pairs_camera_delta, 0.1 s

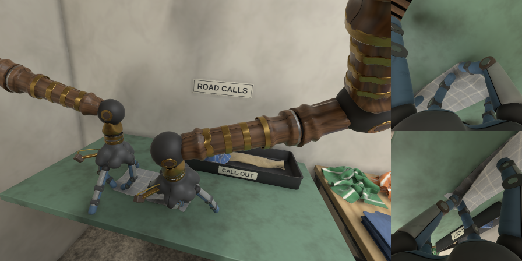R -47 232 648, 5 67 74, 26 -72 64, 0, tips 0 -7 182, 116 0 177, 0 12 184, -116 0 177. L -284 204 718, -6 93 36, -97 -13 18, 17, tips 0 20 175, 137 0 165, 0 -17 172, -135 0 167. Base. Camera 485, 6 -93 -36

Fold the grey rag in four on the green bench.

R: position x=+0 y=+0 z=+0 thumb thumb_x=+0 thumb_y=+17 thumb_z=-9 index index_x=+0 index_y=+0 index_z=+0 middle middle_x=+0 middle_y=-25 middle_z=-13 ring ring_x=+0 ring_y=+0 ring_z=+0 | L: position x=+0 y=+0 z=+0 grip=+3 thumb thumb_x=+0 thumb_y=+2 thumb_z=+2 index index_x=-8 index_y=+0 index_z=+6 middle middle_x=+0 middle_y=-3 middle_z=+3 ring ring_x=+7 ring_y=+0 ring_z=+5 | base forward=+0 left=+0 turn_left=+0.0
